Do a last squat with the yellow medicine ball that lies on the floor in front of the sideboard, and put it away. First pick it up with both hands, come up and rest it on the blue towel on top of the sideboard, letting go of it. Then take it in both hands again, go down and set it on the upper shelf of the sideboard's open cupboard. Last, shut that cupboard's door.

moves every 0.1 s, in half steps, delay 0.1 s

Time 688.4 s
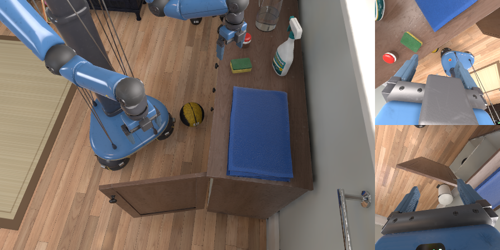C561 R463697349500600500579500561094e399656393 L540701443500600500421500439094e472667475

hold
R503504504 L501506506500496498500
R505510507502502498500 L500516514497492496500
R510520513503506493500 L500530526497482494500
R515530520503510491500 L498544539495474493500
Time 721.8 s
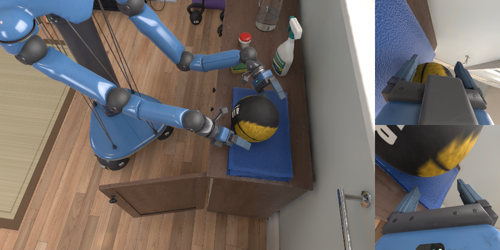C561 R549737355579560486549426454094e430713393 L590731400547532418522406476094e493746472

hold
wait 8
R506498511500500498500 L493502491
R513496520499500496500 L485504480
R518496526499500496500 L480504475498502500500
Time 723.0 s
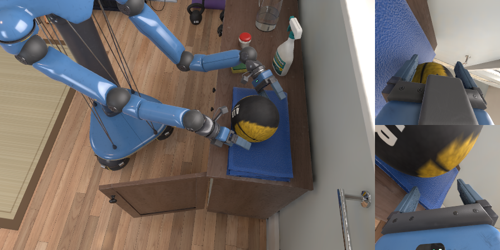C561 R550737356579560486548426454094e430713394 L589732399547532418522406476094e493746471

R518494526499500496500 L480502473
R518490522 L480496477498502498500
R515484518499498496500 L480488479
R513474520499498494500 L478480477496502499500
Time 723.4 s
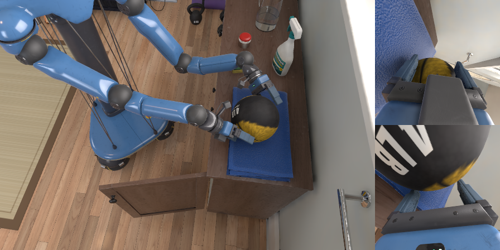C561 R554736360580558485547424454094e432711396 L586732394547531418521405476094e491748470

R514466524500500490500 L473472472492504499500
R508456523500498486500 L465464471488504498500
R501448520498496484500 L455456471486504498500
R486446516498496484500 L441454471482504499500
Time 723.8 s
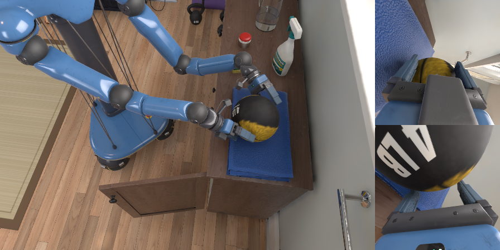C561 R554733360580557484547422458094e431713397 L584729393550529419517404476094e489749469

R472450514497498482500 L428456469480506499500
R452458514497498478500 L410462467479506497500
R433462510497496478500 L392466468477504497500
R421472510497496480500 L378476468476506500500
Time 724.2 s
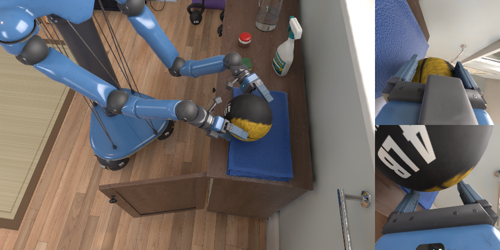C561 R544726358584551480543416466094e425725397 L573723390553520418509402482094e481753469

R417480511497496480500 L374484469475508498500
R415486513497496482500 L372490471478508499500
R413488514497496482500 L372492473478508501500
R413492516497496482500 L373494475478510499500
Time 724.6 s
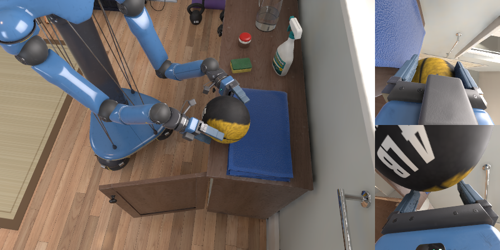C561 R522724355587544477538411474094e410742398 L551722387556509417502401490094e464762473

R414494517499498482500 L373496475480510499500
R412494518499498482500 L373496475480512501500
R414494519499498482500 L375498477478514501500
R426496522500498484500 L387496479480514501500
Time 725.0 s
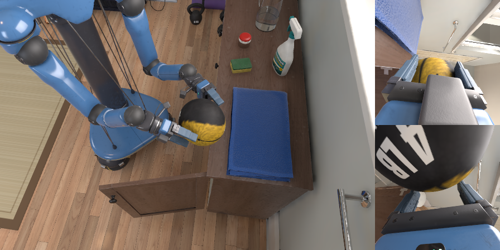C561 R499726353589536473532407481094e393754401 L527724386555500417496400497094e447766483

R443494521501496484500 L404494481482514503500
R463492522504496485500 L425492483483514505500
R483492523506496487500 L445492482
R502490524 L463490483487512508500
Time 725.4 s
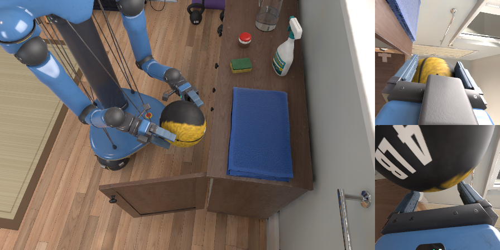C561 R482727353590531470529405486094e380761406 L511726385553493415492400503094e438767492

hold
R516486524
hold
hold
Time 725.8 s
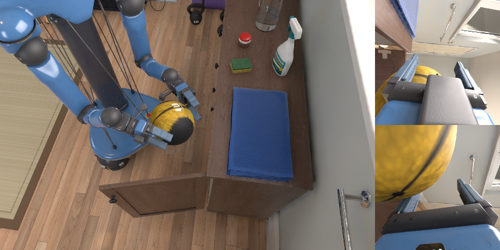C561 R480727353590531470529405488094e378761407 L508726385550492414490401503094e437767494

R515494520511500490500
hold
L500500502
hold
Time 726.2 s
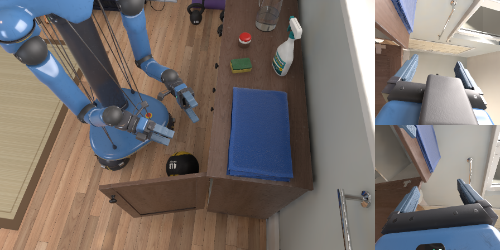C561 R482725356592528472524404485094e379761407 L506724383549490413495400508094e437767493

hold
hold
hold
hold
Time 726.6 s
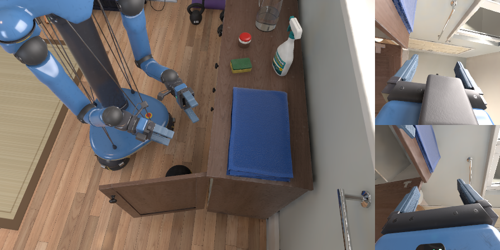C561 R482726356592527472524404484094e378762407 L506724383549490413495401509094e437767493

hold
L500498500
hold
hold
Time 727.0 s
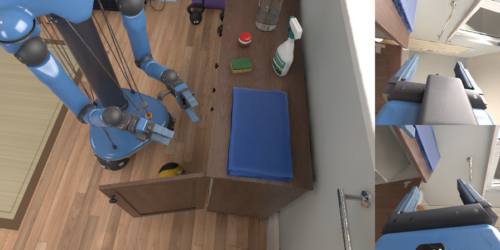C561 R482726356592527472524404484094e378762407 L506724383549490413495401509094e437767493

hold
hold
hold
hold
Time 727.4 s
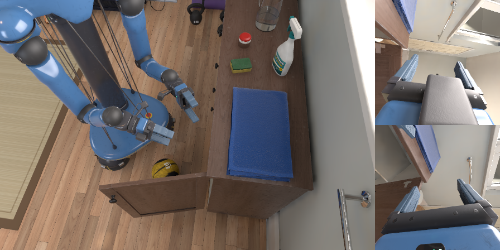C561 R482726356592527472524404484094e378762407 L506724383549490413495401509094e437767493

hold
hold
hold
R496512501503500504500 L498512500502500502500
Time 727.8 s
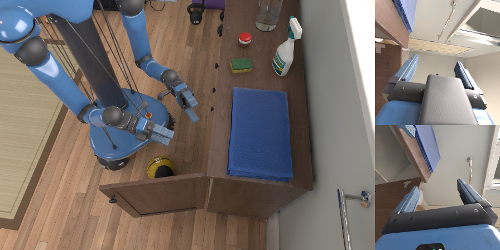C561 R482725356592527472524404484094e378762407 L506724383549490413495401509094e437767493

R490528502505502507500 L496528503505500503500
R480548503510502511500 L493544505509502507500
R470564505512502514500 L491562505514502510500
R462582504515504518500 L487580508516502514500
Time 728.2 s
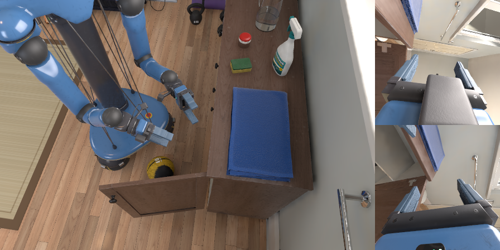C561 R480732356590533473528406480094e376762409 L505730384548495413498400505094e436767495

R458594504518504522500 L485590510519502515500
R457600507520504523500 L483596511521502515500
R455602509520506523500 L484598513523504517500
R453600507520506523500 L484596513523504517500
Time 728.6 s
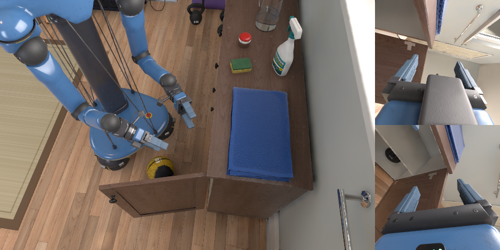C561 R471752358583550476541415467094e368765413 L502750386547512412509401491094e432766501

R451600508520506523500 L482594513521502517500
R451598510522506523500 L482594513521502515500
R451598510522506523500 L482596515523502515500
R449598510522506523500 L482596515523504517500
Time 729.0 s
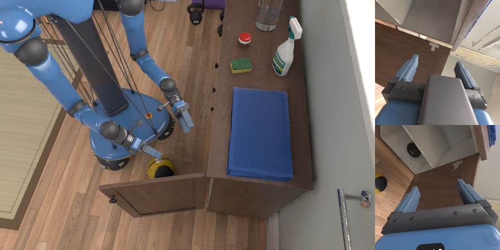C561 R460775360572567482553430452094e361766418 L498771389542532415521406475094e430765504

R447596510522506523500 L482592515523504517500
R447594510522506525500 L482592515525502516500
R445594511522506525500 L480592515525504516500
R443594511522508525500 L480590515525504516500
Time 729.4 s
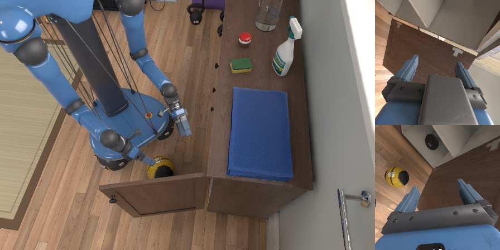C561 R448796362558581491561450439094e358767421 L494793392535552422531415457094e430765505

R443592513522508525500 L480590517525504518500
R441590511522508525500 L478588518527504518500
R441586511522506525500 L480582517527504518500
R447574510520506523500 L480572517525504516500
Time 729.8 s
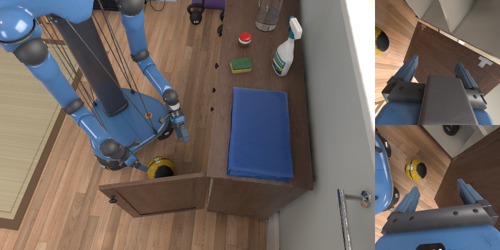C561 R435818365541591504565474428094e357767421 L489813396524570433540430441094e431766502

R453560509517506520500 L482558517523504515500
R465542508512504514500 L488540514516504512500
R478526503508502511500 L493526509511502506500
R490512502 L497512505507502503500
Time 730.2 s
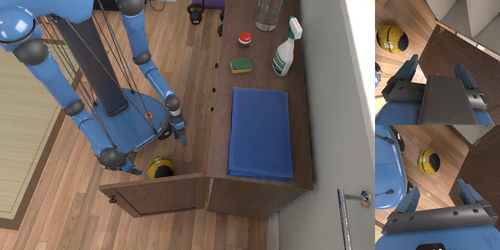C561 R425832367528595515564493424094e358767419 L486827399514582445545445429094e434766498

hold
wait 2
R500500500
hold
L500502500
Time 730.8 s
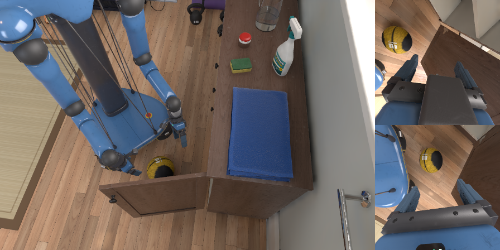C561 R424833367526595516564496423094e358767419 L485828400512584447545448427094e435767497

hold
hold
hold
R500500500 L500500500
R500506500e500506500 L500506500e500506500
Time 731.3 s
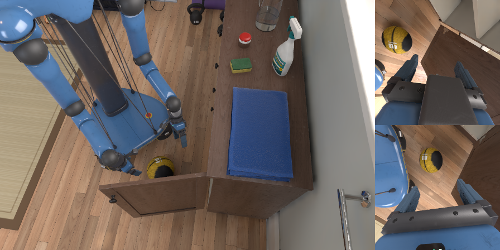C561 R424833367526595516564496423094e358767419 L485829400512584447545448427094e435767497

R500512500e500514500 L500512500e500514500
R500520500e500522500 L500520500e500522500
R500526500e500528500 L500526500e500528500
R500532500e500534500 L500532500e500534500
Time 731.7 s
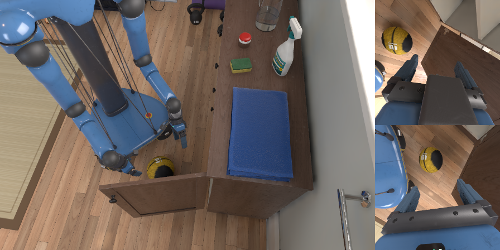C561 R424837367526595516564496423094e358769419 L485832400512584447545448427094e435769497

R500538500e500538500 L500538500e500538500
R500544500e502540498 L500544500e500540500
R500550500e502540498 L500550500e502540498
R500546500e502540498 L500546500e500540500
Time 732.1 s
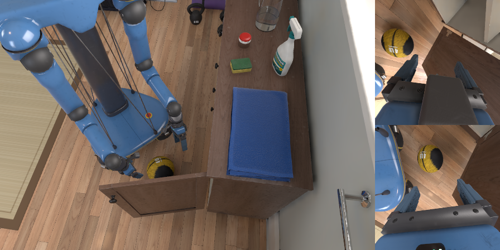C561 R424847367526595516564496423094e358778419 L485842400512584447545448427094e435778497

R500538500e500540500 L500538500e500540500
R500536500e500540500 L500536500e500540500
R498538500e500540500 L500538500e500540500
R500540500e500540500 L500540500e500540500
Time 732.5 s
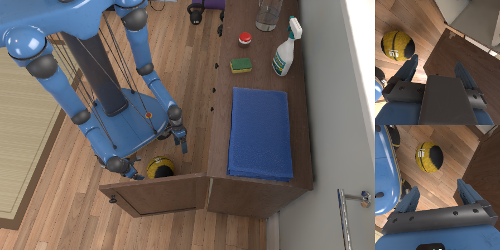C561 R424856367526595516564496423094e358787419 L485851400512584447545448427094e435787497

R500540500e500540500 L500540500e500540500
R500540500e500540500 L500540500e500540500
R500538500e500540500 L500538500e500540500
R500540500e500540500 L500540500e500540500
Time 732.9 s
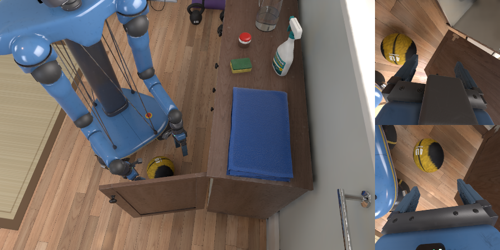C561 R424865367526595516564496423094e358796419 L485860400512584447545448427094e435796497

R500540500e500540500 L500540500e500540500
R500538500e500540500 L500538500e500540500
R500540500e500540500 L500540500e500540500
R500540500e500540500 L500540500e500540500
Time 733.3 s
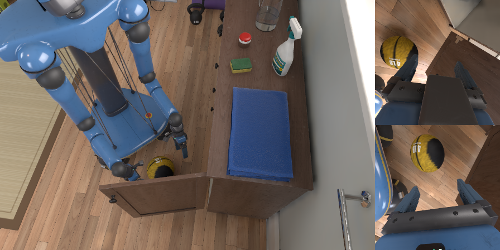C561 R424874367526595516564496423094e358805419 L485869400512584447545448427094e435805497

R500538500e500540500 L500538500e500540500
R500536500e500540500 L500536500e500540500
R500540500e500540500 L500540500e500540500
R500540500e500540500 L500540500e500540500
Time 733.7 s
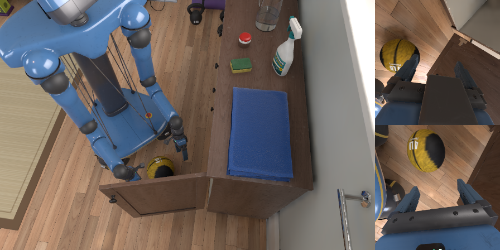C561 R424883367526595516564496423094e358814419 L485878400512584447545448427094e435814496

R500538500e500540500 L500538500e500540500
R500540500e500540500 L500540500e500540500
R500538500e500540500 L500540500e500540502
R500538500e500540500 L500538500e500540500
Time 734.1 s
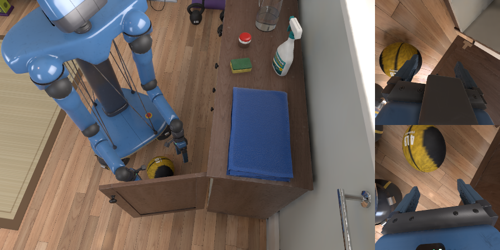C561 R424892367526595516564496423094e358823419 L485888400512584447545448427094e435823496

R500538500e500540500 L500536500e498540502
R500542502e500540500 L500542500e500540500
R500538500e500540500 L500540500e500540500
R500538500e500540500 L500538500e500540500
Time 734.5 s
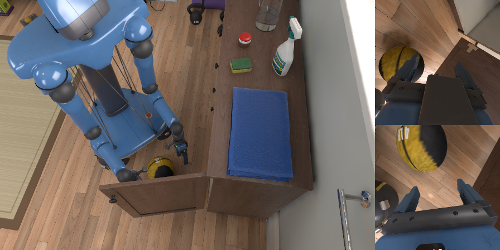C561 R424901367526595516564496423094e358832419 L485897400512584447545448427094e435832496

R500538500e500540500 L498538500e498540502
R500540500e500540500 L498538500e498540502
R500540500e500540500 L500540500e500540500
R500540500e500540500 L500542500e500540500
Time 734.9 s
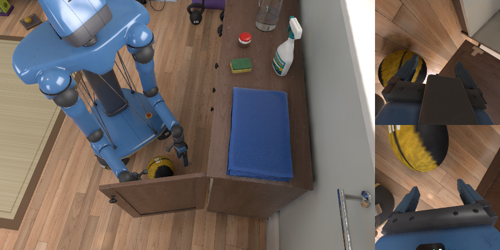C561 R424910367526595516564496423094e358841419 L485905400512584447545448427094e435841497

R500538500e500540500 L500538500e500540500
R500538500e500540500 L500538500e500540500
R500536500e500540500 L500536500e500540500
R500532500e500540500 L500530500e498540502
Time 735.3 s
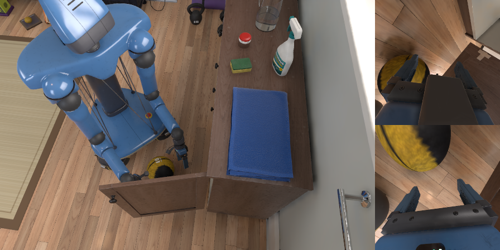C561 R424919367526595516564496423094e358850419 L485914400512584447545448427094e435850497

R498524500e498536500 L500524500e498534502
R498516500e500524500 L500518500e500522500
R500510500e500510500 L500510502e500510500
hold
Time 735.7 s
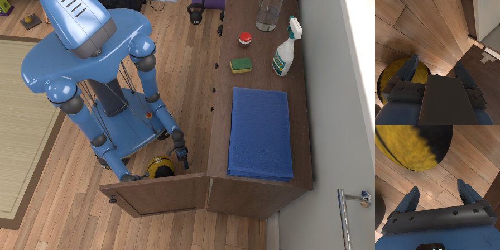C561 R423924367526595516564496423094e358857419 L485919400512584447545448427094e435857497

L500502500
hold
hold
R500502500 L500502500
R501506504502502502500 L496506503503500504500
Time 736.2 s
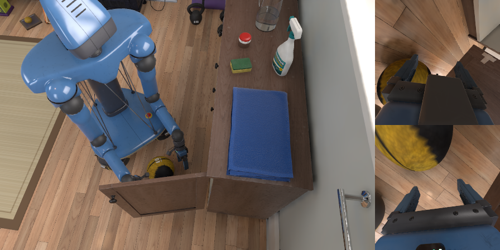C561 R423924367526595516564496423094e358857419 L485919400512584447545448427094e435857497

R499512508507502505500 L493512505507500505500
R498520514509502507500 L487520510511500508500
R499524520512504510500 L482528513516500514500
R498528525516504512500 L478530516519500515500
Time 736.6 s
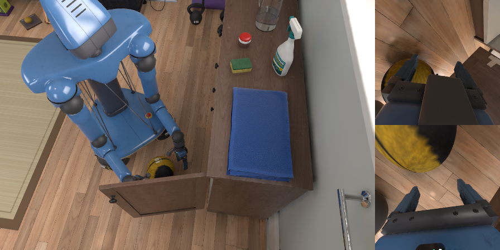C561 R423927369522595521563503422094e359857418 L483923402508588453548456424094e436857496

R498530527516504512500 L476532518521500515500
R498530529514504512500 L474536518521500515500
R498530527514504512500 L474534518521500515500
R496530527516504512500 L475536520521498515500
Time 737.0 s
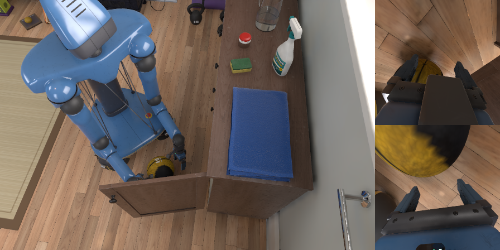C561 R423934375514594532559518421094e363857414 L477930405497595467552474419094e438858492

R496528527514506512500 L474536518520500513500
R498526525512506512500 L476534518518500513500
R498522525510504511500 L478528516514500512500
R501516520509502507500 L479524511511500508500
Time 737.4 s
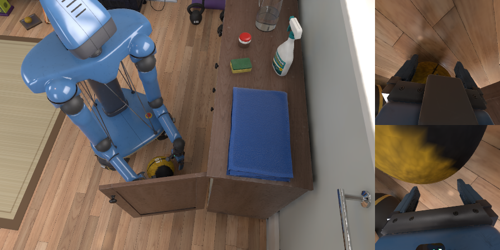C561 R422940381507591541554531422094e367855411 L472938409487597481554491416094e441858487

R505512517507502503500 L481518505509498507500
R515506516 L477508495
R523500515 L475500486
R528494510498498498500 L479496481498500498500
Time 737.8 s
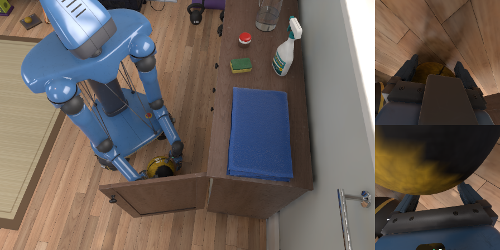C561 R425943385505589544552536422094e369855409 L467941410484598487555498417094e442857485

R527490506497498496500 L485492480496498499500
R533488503 L486486476
R539482502499504492500 L487478468492494503500
R544470495496504488500 L492468463490492502500
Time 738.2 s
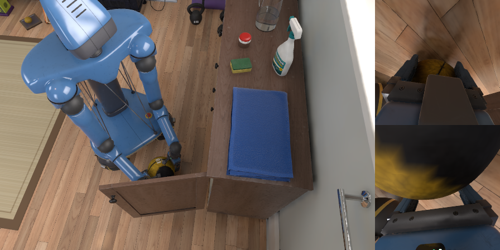C561 R428942385503590543554535423094e372854408 L466941408486598487554496416094e442858484

R549462492498502486500 L494462460488492502500
R553458488498502484500 L499456458486490502500
R554454485496500484500 L501452455484490502500
R551458488496500484500 L500456460486490502500
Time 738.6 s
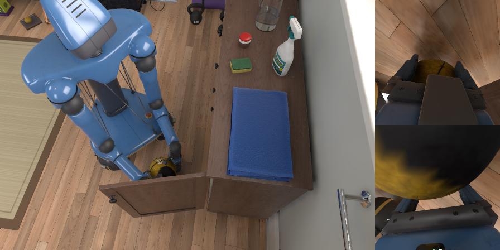C561 R433935381506592539557529423094e372854408 L469934403491598482555490417094e442857484

R496504503500500500500 L498504502500500500500
L489518510
hold
R510488500
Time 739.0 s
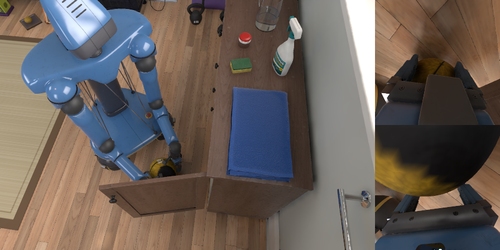C561 R432936380504593538557529423094e373854408 L470935404493598483554490417094e442858485

hold
R509492503
hold
R516482500501502492500 L500480488494494503500
R526472496498500490500 L506466485492492503500
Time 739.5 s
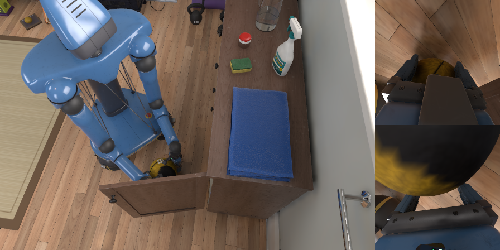C561 R432936380504592538557529423094e373854408 L470935404493598483554489416094e442857485

R539458492496498486500 L511452480490490502500
R549446490494498485500 L514440475486486500500
R557430487491496481500 L520426473482484499500
R564418484490494477500 L526414472479484497500
